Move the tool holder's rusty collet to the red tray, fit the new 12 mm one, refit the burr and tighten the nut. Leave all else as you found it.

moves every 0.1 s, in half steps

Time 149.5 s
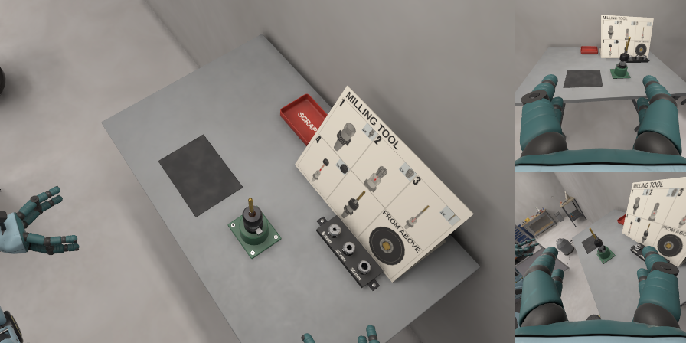C564 R528718271473530591591540514111t519434631i519566631m481566631r481434631e529764179 L386736340586529542546495411112t519566631i519434631m481434631r481566631e333790285

R498498498 L498500498
B503502499
B510507495
L500500502 B520514489
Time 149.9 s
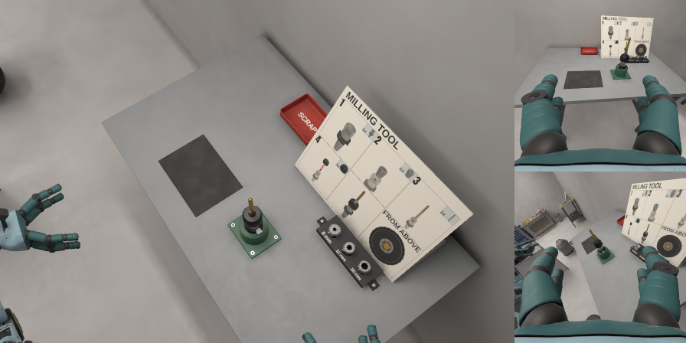C564 R529718272474530592591540513111t519434631i519566631m481566631r481434631e529764181 L387736342586529542545496411112t519566631i519434631m481434631r481566631e333790288

R499502508 B530521484
B538527481
B545532478
B550535475
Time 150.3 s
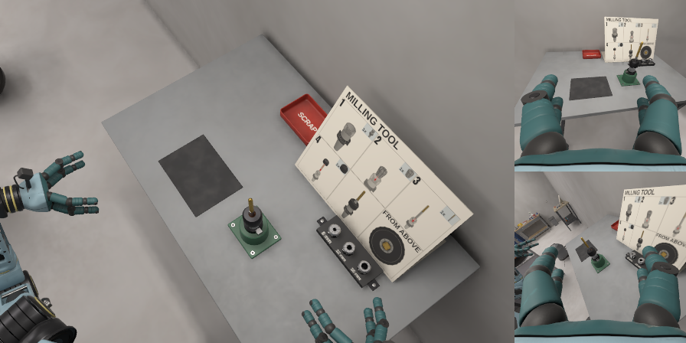C564 R533718286479530593591540507111t519434631i519566631m481566631r481434631e527764193 L396736365588529536539495408112t519566631i519434631m481434631r481566631e338789311

B552537473
B553537472
B552536473
B548533475
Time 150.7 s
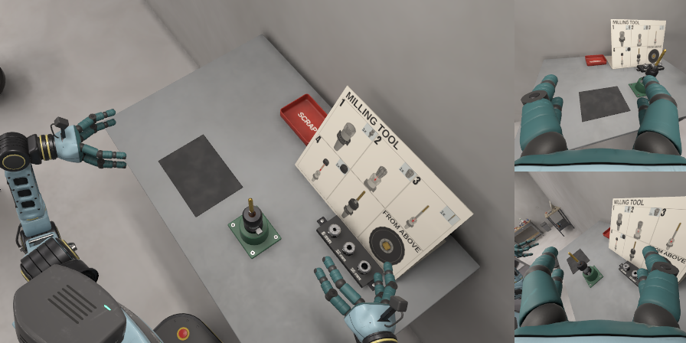C564 R540719304487531594592540500111t519434631i519566631m481566631r481434631e527764211 L410736394591529529532495405112t519566631i519434631m481434631r481566631e348789344

B542530478
B535525482
B527519487
B517512492
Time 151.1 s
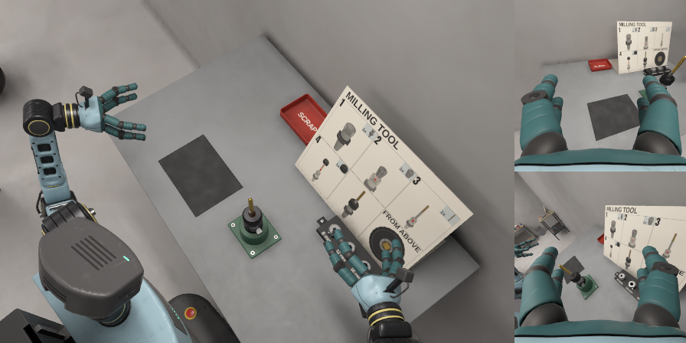C564 R545718314491531595592540495111t519434631i519566631m481566631r481434631e527764223 L419736410592529525527495404112t519566631i519434631m481434631r481566631e356789366

hold
hold
hold
hold
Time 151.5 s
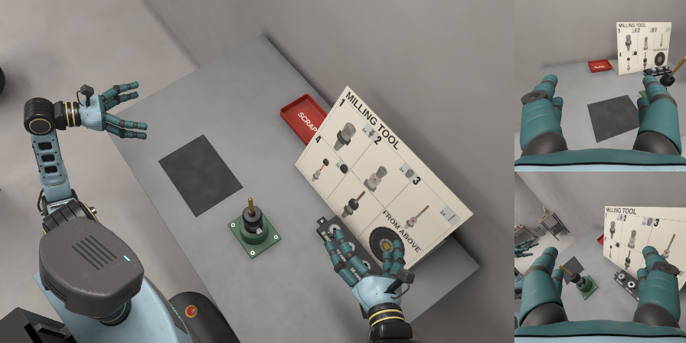C564 R545718314492530595592540495111t519434631i519566631m481566631r481434631e528764225 L420736410593529524527495404112t519566631i519434631m481434631r481566631e357790369

hold
hold
hold
L496498496
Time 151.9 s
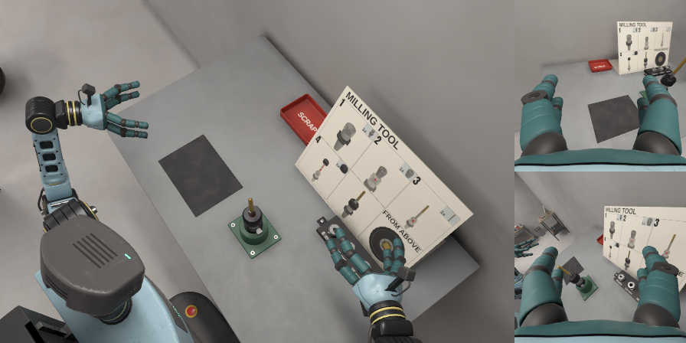C564 R546719315492530595592540495111t519434631i519566631m481566631r481434631e528764225 L420736411593529524527495404112t519566631i519434631m481434631r481566631e357789369

hold
hold
hold
R498496498 L498496498
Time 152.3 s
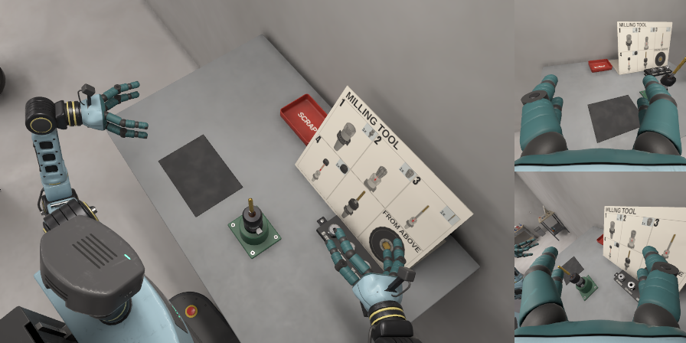C564 R546719315492530595591540495111t519434631i519566631m481566631r481434631e528764225 L420736411592529524527495404112t519566631i519434631m481434631r481566631e357789369

R498486498e500488500 L498488498e500488500
R498474498e500474500 L498474498e500474500
R498458498e500460500 L498458498e500458500
R498446498e502448502 L498444498e500446504
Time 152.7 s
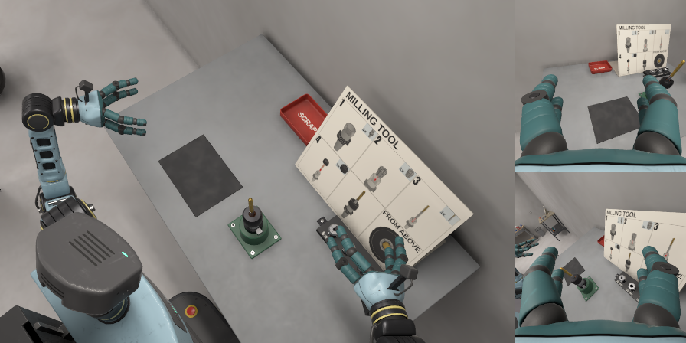C564 R546714315492530595591540495111t519434631i519566631m481566631r481434631e528761225 L420731411592529524527495404112t519566631i519434631m481434631r481566631e357786369

R498432498e506436503 L498432498e497436510
R498434500e504438502 L498434500e497438508
R498440500e502442500 L498440500e500442504
R498446498e500446500 L498446500e500446500
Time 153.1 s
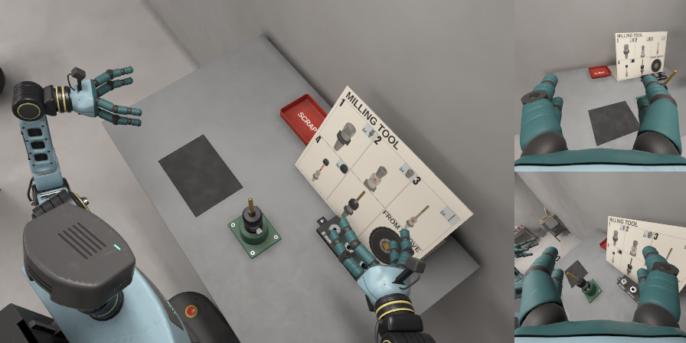C564 R546703315492530595591540495111t519434631i519566631m481566631r481434631e528751225 L420721411592529524527495404112t519566631i519434631m481434631r481566631e357776370

R498446498e500446500 L498446498e500448500
R498444498e500446500 L498446498e500448500
R498444498e500446502 L498446498e500446500
R498446498e500448500 L498446498e500446498
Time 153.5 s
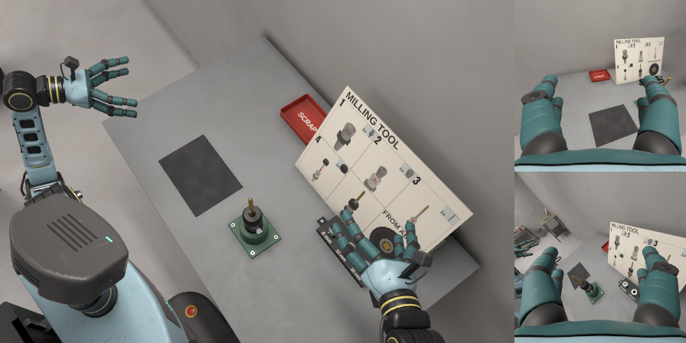C564 R546694315492530595591540495111t519434631i519566631m481566631r481434631e528741225 L420712411592529524527495404112t519566631i519434631m481434631r481566631e357767370

R498446498e500446500 L498446498e500446500
R498448498e500448500 L498448498e500448498
R498448498e500448500 L498448498e500448500
R498450498e500450500 L498450498e500450498
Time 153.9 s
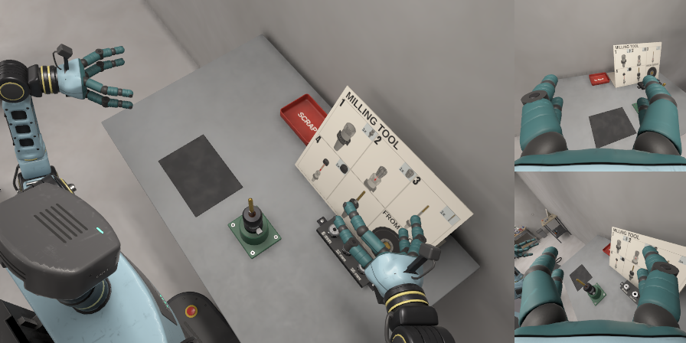C564 R546685315492530595592540495111t519434631i519566631m481566631r481434631e528733225 L420703411592529524527495404112t519566631i519434631m481434631r481566631e357758370

R498450498e498452500 L498450498e502450498
R498458498e496456500 L498458498e505456490
R498470498e496468500 L498470498e503468490
Le503482492
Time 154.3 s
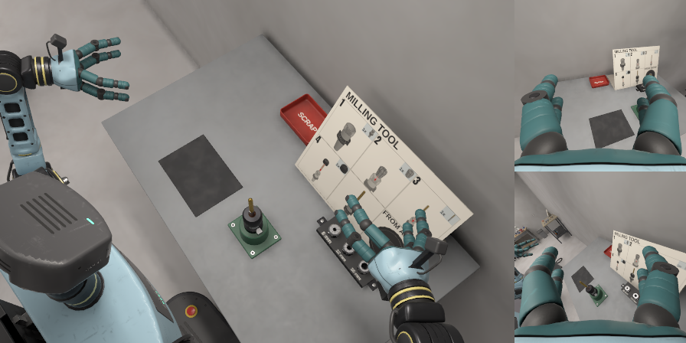C564 R546679315492530595592540495111t519434631i519566631m481566631r481434631e528725225 L420697411593529524527495404112t519566631i519434631m481434631r481566631e357751369

hold
hold
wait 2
L500498498
L506496499502502498500
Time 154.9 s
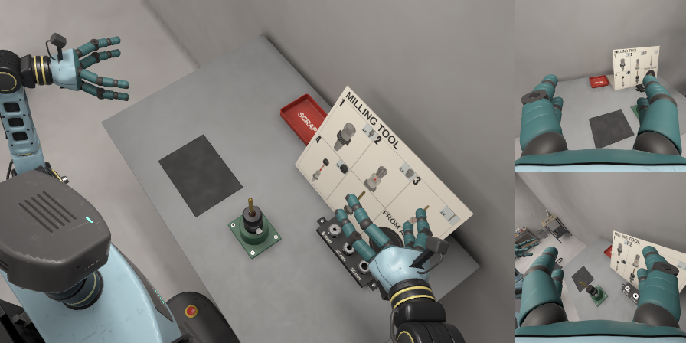C564 R546679315492530595592540495111t519434631i519566631m481566631r481434631e527725225 L420696411592529524527495404112t519566631i519434631m481434631r481566631e357750368

L514494497504506496500
L524490498506510495500
L536486497509512493500e521500518
L549482494513516493500e528500525
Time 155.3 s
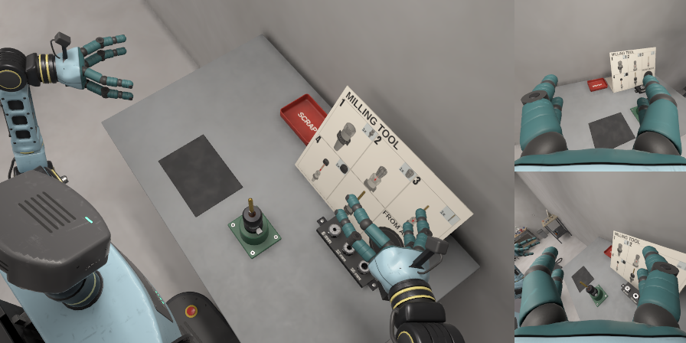C564 R546679315492530595592540495111t519434631i519566631m481566631r481434631e527725225 L424695411594526521522498403112t519566631i519434631m481434631r481566631e359750370

L559480489515520491500e534500527
L572474484519524488500e538500529
L580470479521526486500e543498532
L591466472525528484500e549496536
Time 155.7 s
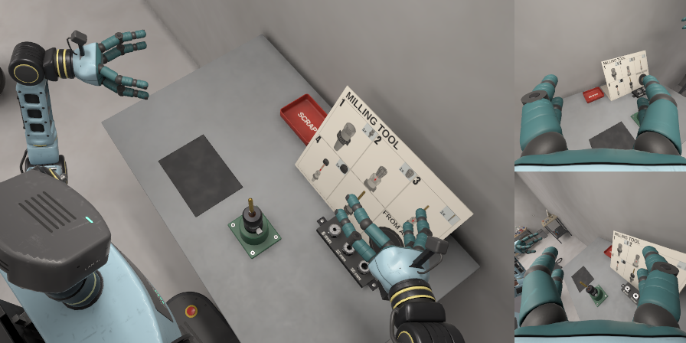C564 R546679315492530595592540495111t519434631i519566631m481566631r481434631e528725225 L436691408597520511510506401112t519566631i519434631m481434631r481566631e365749375

L599462464527532484500e553492539
L608458453532534483500e559488541
L615456442534536481500e563482542
L621454428538536479500e567478542
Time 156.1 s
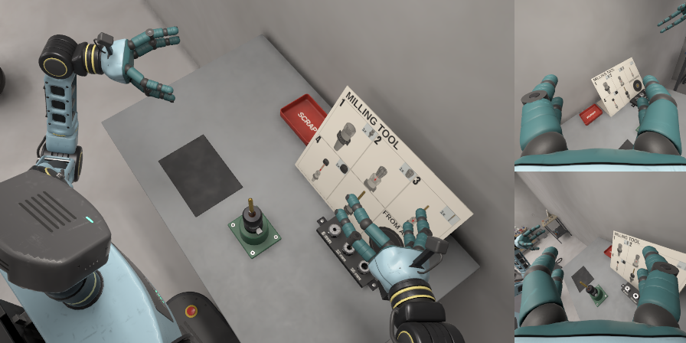C564 R546679315492530595592540495111t519434631i519566631m481566631r481434631e527725225 L454685401599511494492523403112t519566631i519434631m481434631r481566631e374747382

L624456414542536480500e568472544
L623458398544538480500e568466544
L622466386548538480500e571460542
L619474376550536480500e569452540
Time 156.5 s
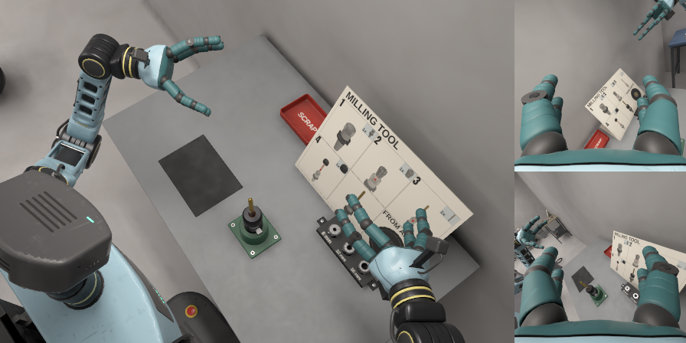C564 R546679315492530595592540495111t519434631i519566631m481566631r481434631e528725225 L473678388597505477478544413112t519566631i519434631m481434631r481566631e385741390

L616486366554536481500e567446538
L611502359558534481500e563438536
L603520356560532481500e559432533
L593538359562530483500e554428531
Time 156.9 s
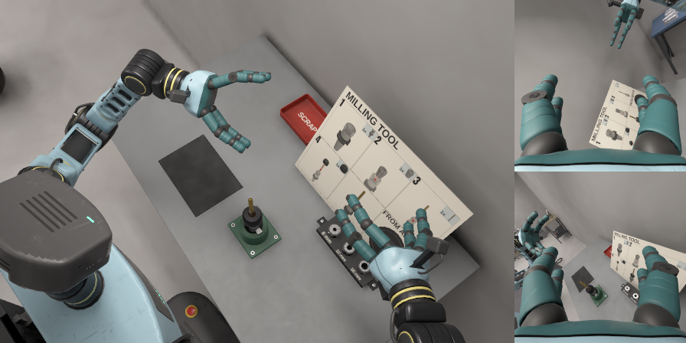C564 R546679315492530595592540495111t519434631i519566631m481566631r481434631e527725225 L493676366591505460468571437112t519566631i519434631m481434631r481566631e396731396

L584560367566528484500e548422528
L573580382568526484500e540414526
L565598401570524484500e532414523
L556610429572520482500e527412518
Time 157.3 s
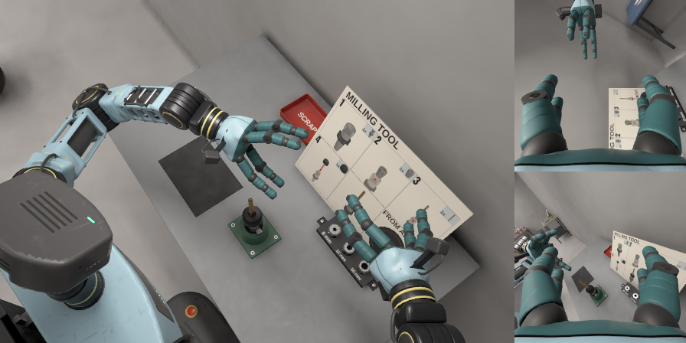C564 R546679314492530595591540495111t519434631i519566631m481566631r481434631e527725225 L508687344585514449469591473112t519566631i519434631m481434631r481566631e403718401

L552612460572514476500e517410516
L549602494571510464500e507410513
L544576524573510446500e499410510
L537538541579516423500e498412504
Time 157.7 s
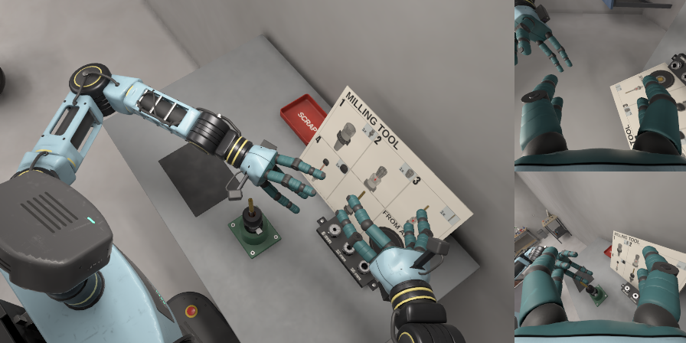C564 R546679314492530595591540495111t519434631i519566631m481566631r481434631e527725225 L519706338584520450488597519112t519566631i519434631m481434631r481566631e406704403

L519498532587528399500e504416498
L495472508594544384500e513422493
L464468471603564380500e521428488
L435486442611582383500e536436481
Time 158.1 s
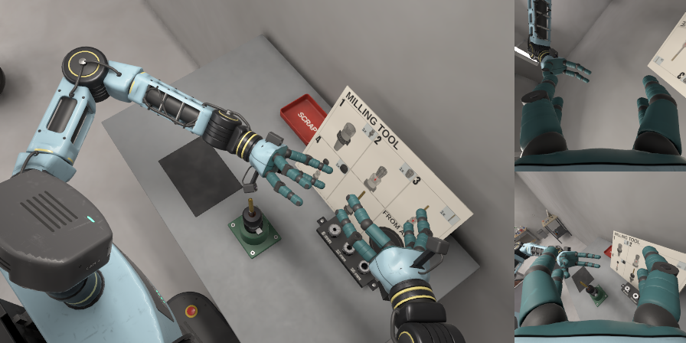C564 R546679314492530595591540495111t519434631i519566631m481566631r481434631e527725225 L520703341578497437551562560112t519566631i519434631m481434631r481566631e407691402

L412514432612596387500e544440476
L397546441613606397500
L391572464610614409500
L396588495605616425500
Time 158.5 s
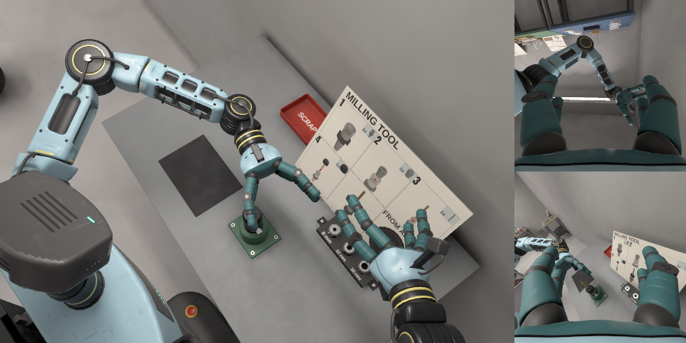C564 R546679314492530595591540495111t519434631i519566631m481566631r481434631e527725225 L506707331539509408592489538112t519566631i519434631m481434631r481566631e413681398

L407590526598616438500
L423582552590610454500
L440564571583602467500e556470457
L455546582576592479500e552476456
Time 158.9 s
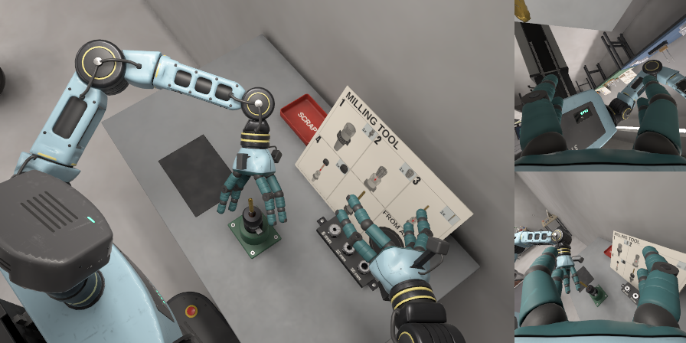C564 R546679314492530595591540495111t519434631i519566631m481566631r481434631e527725225 L489724337487560421577456453112t519566631i519434631m481434631r481566631e422675392

L466528587567582488500e548480458
L477512584561572493500e544482460
L485498579552560499500e537486465
L490490569546550502500e533488467
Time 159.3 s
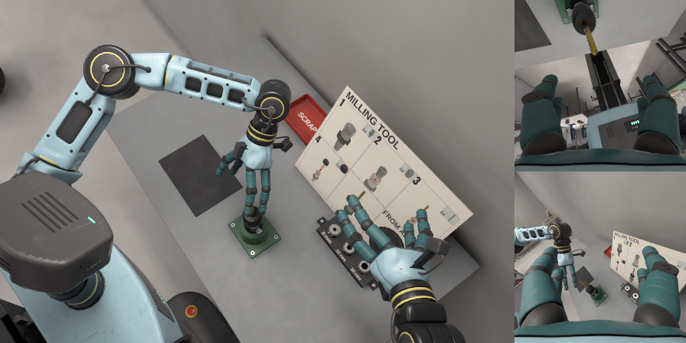C564 R546679314492530595591540495111t519434631i519566631m481566631r481434631e527725225 L484728353464584459546478414112t519566631i519434631m481434631r481566631e428672386

L493484558538540505500e529492470
L496482544532530505500e524494476
L497484530524522504500
L496490518514514503500
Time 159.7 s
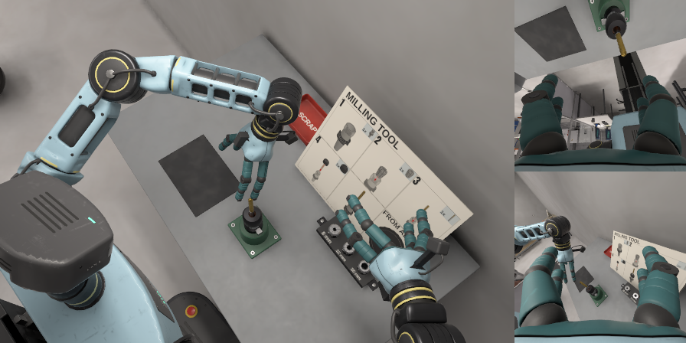C564 R546679314492530595591540495111t519434631i519566631m481566631r481434631e527725225 L484726362456588484528497404112t519566631i519434631m481434631r481566631e432670382

L497494508508508503500
hold
hold
L496500500
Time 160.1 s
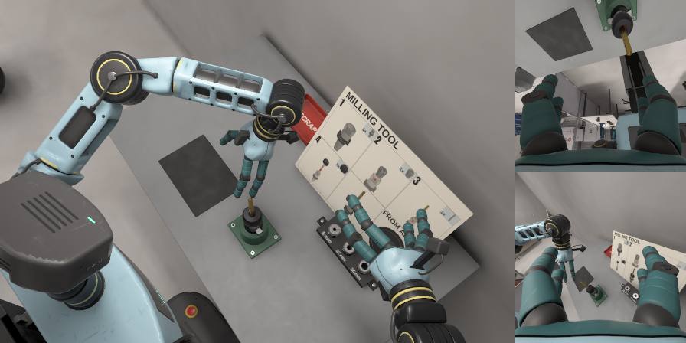C564 R546679314492530595591540495111t519434631i519566631m481566631r481434631e527725225 L484725364454588489525500403112t519566631i519434631m481434631r481566631e433670381

hold
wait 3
L494500499
hold
L494498499
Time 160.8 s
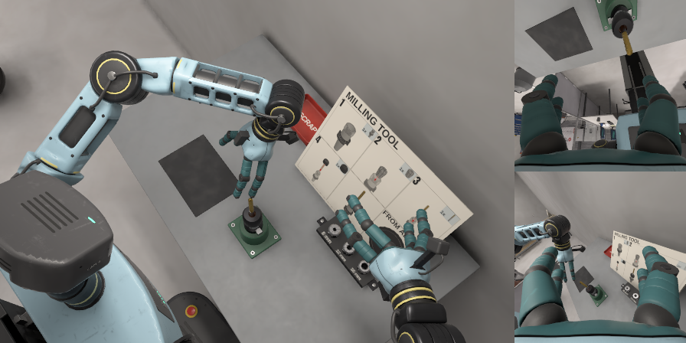C564 R546679314492530595591540495111t519434631i519566631m481566631r481434631e527725225 L483725364454588489525500403112t519566631i519434631m481434631r481566631e433670382

hold
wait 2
L512512481t500490500i500509500m500509500r500490500
L527526462t500488500i500512500m500512500r500488500
L543548448t500489500i500511500m500511500r500489500
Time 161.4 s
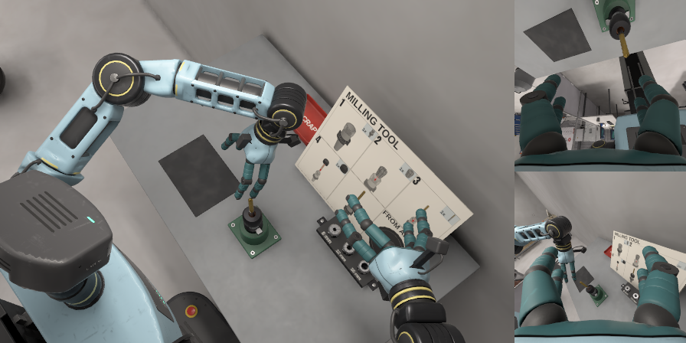C564 R546679314492530595592540495111t519434631i519566631m481566631r481434631e527725225 L485727361454588488525500403101t519558632i519440632m481440632r481559632e435671380

L547566444500500498500t500489500i500511500m500511500r500489500
L536588453t500489500i500511500m500511500r500489500
L521606468t500489500i500511500m500511500r500489500
L508618483t500489500i500511500m500511500r500489500
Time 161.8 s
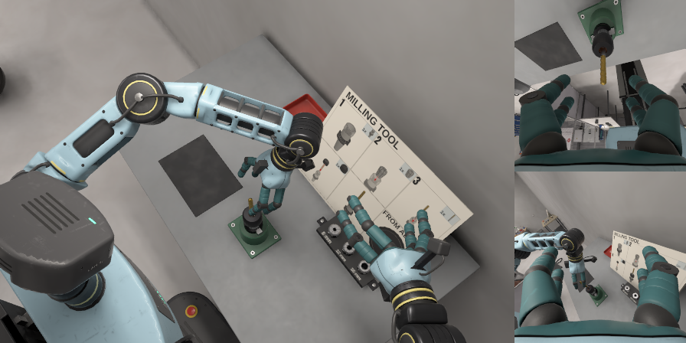C564 R546679314492530595591540495111t519434631i519566631m481566631r481434631e527725225 L492740353454588489525500403076t519545631i519453632m481453632r481547631e443679375

L499624494t500496500i500510500m500510500r500490500e520558496
L492618497t500496500i500504500m500504500r500496500e516554497
L488606497t500497500i500504500m500504500r500496500e510546499
L484590497t500496499i500505499m500505499r500495499
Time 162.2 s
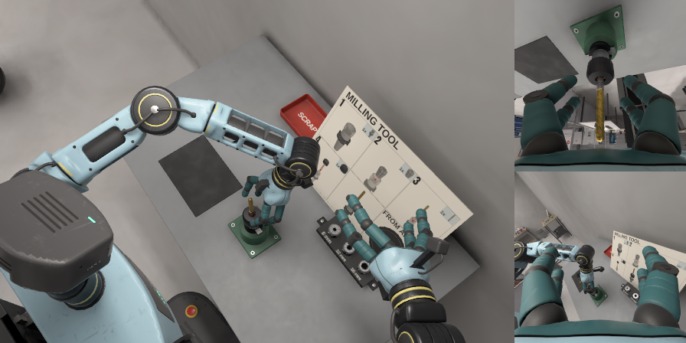C564 R546679314492530595591540495111t519434631i519566631m481566631r481434631e527725225 L492760352454588488525500403062t519539631i519461632m481461632r481539632e446688375

R496498500 L482572496t500486497i500522496m500522496r500478496
L484548497t500495499i500508499m500508499r500492499
L488526499t500502500i500497500m500497500r500503500
Lm500490501r500510501
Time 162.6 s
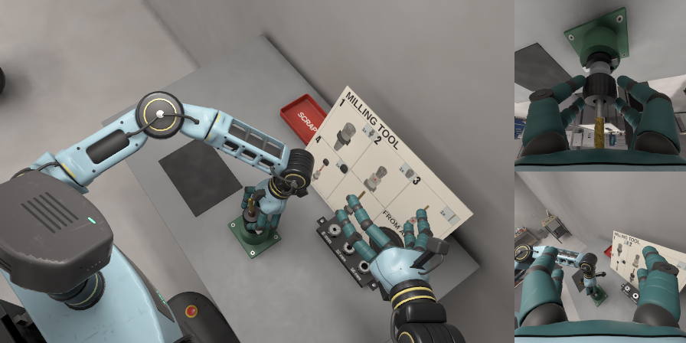C564 R546679314492530595592540495111t519434631i519566631m481566631r481434631e528724225 L490770352454588488525500403044t519532630i519471630m481470630r481529630e446692375

L496504500t500505501i500492501m500492501r500509501
Lm500496501r500504501
Lm500499500r500501500
hold
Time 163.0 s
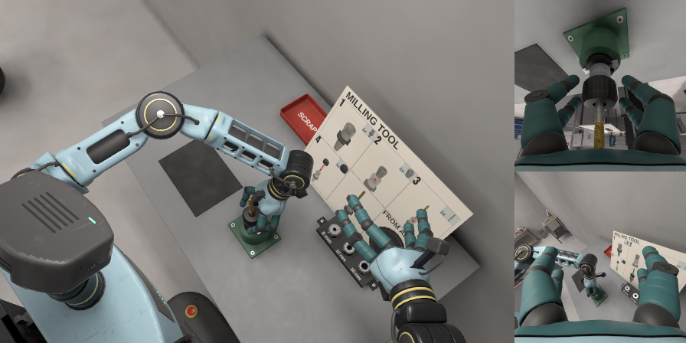C564 R546679314492530595591540495111t519434631i519566631m481566631r481434631e528725225 L490770352455588489525500403057t519537631i519464631m481463631r481537631e446692375

hold
L496498502500498500500t500488500i500512500m500511500r500489500
Lm500512500r500488500
L496498502500496500500t500488500i500512500m500512500r500488500
L496498500500496500500t500497499i500505499m500505499r500495499
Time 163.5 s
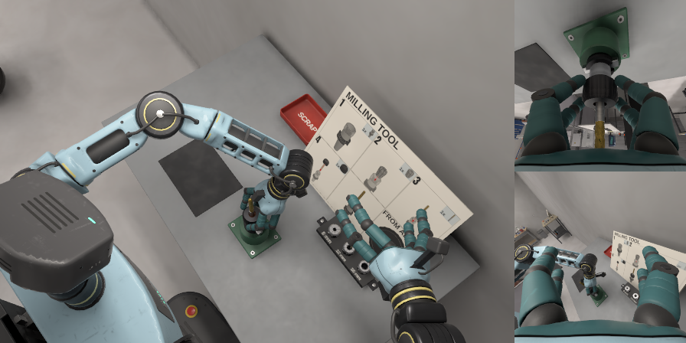C564 R546679314492530595591540495111t519434631i519566631m481566631r481434631e528725225 L490770352455588488526500403037t519526631i519473631m481473631r481527631e446692376

L496498500500494500500t500487496i500521493m500520494r500480494
L496498502500488500500t500475490i500538482m500537483r500463483
L496498502500466500500t500468484i500546471m500546472r500454472
L496498504500438500500t500469485i500545473m500545473r500455473
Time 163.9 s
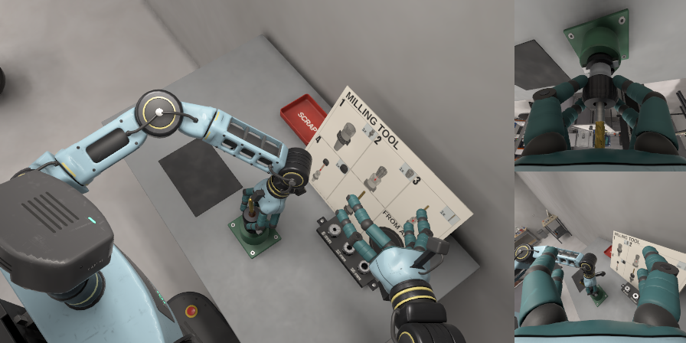C564 R546679314492530595591540495111t519434631i519566631m481566631r481434631e528725225 L490770352456588485533500406031t519523630i519476630m481475631r481524631e445692377

L494498505498412500500
L492496505498394500500t499471487
L492496505498384500500e434480563
L492496505498380500500e431472558
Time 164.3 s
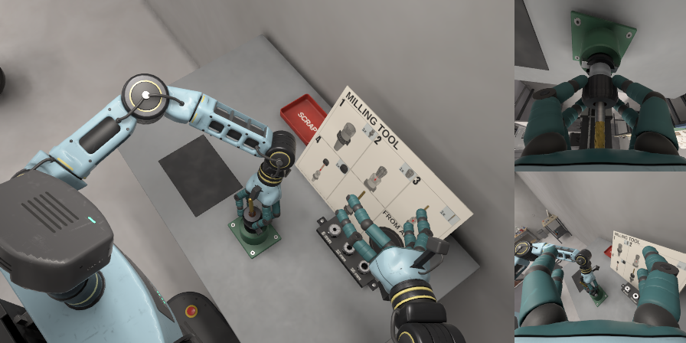C564 R546679315492530595591540495111t519434631i519566631m481566631r481434631e527725225 L490770352471589464578500437030t519523629i519476630m481476631r481524631e436690386

L490496503498380500500
L490498501498380500500
L490498501498380500500
L490498501498380500500e431460528
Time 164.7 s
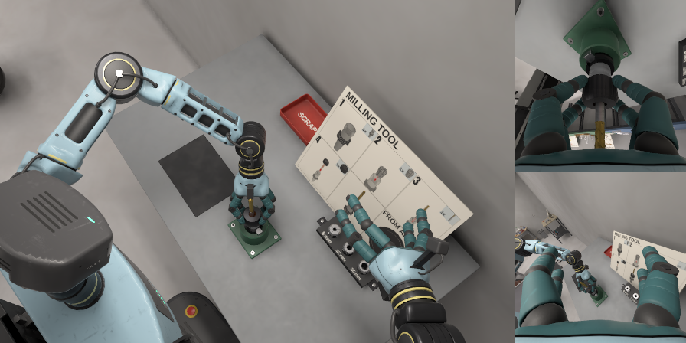C564 R546679314492530595591540495111t519434631i519566631m481566631r481434631e527725225 L489770352497589455600499493030t519523629i519476630m481476631r481524631e424684394

L490498499498380500500e438462521
L492498499496384500500e453458508
L492496497496398498500e479450490
L494496495496414498500e505436470
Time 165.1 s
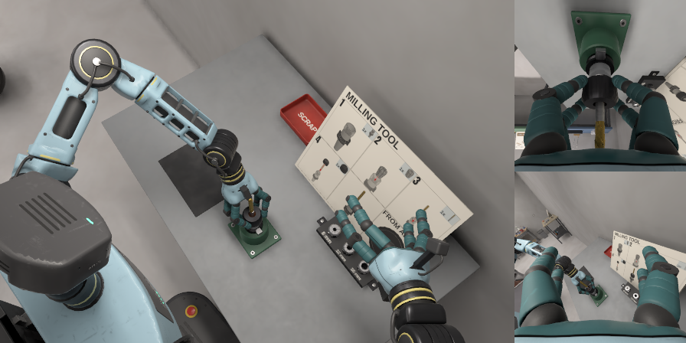C564 R546679314492530595591540495111t519434631i519566631m481566631r481434631e528725225 L489770352529589465577500564030t519523629i519476630m481476631r481524631e416676396

L496498496498426498500e531420444
L496498496498434500500e540422435
L494498495498438500500e523458462
L494498495498442500500
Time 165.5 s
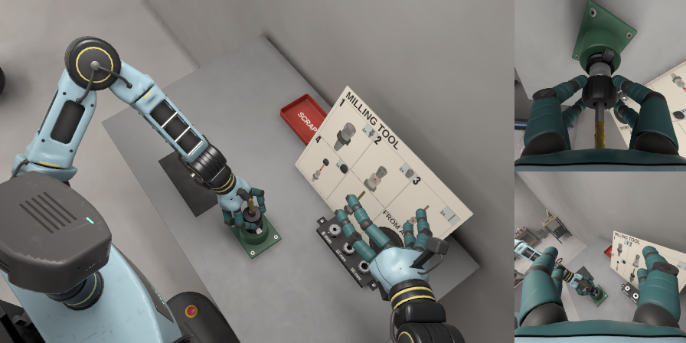C564 R546679314492530595591540495111t519434631i519566631m481566631r481434631e528725225 L489770352541589479546500589030t519523629i519476630m481476631r481524631e421664387

L496498496500440498500e480554542
L496498496500436498500e477580556
L496498496500426496500e485598553
L498496496500428496500e497594538
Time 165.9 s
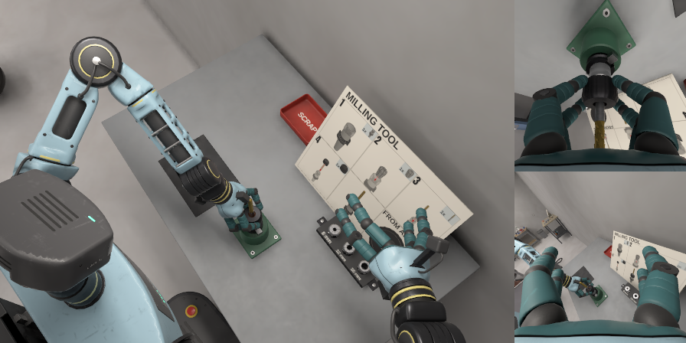C564 R546679315492530595592540495111t519434631i519566631m481566631r481434631e528725225 L488770352545589495511500599030t519523629i519476630m481476631r481524631e418674394

L498496498500450496500
L500496500500474498500
hold
hold
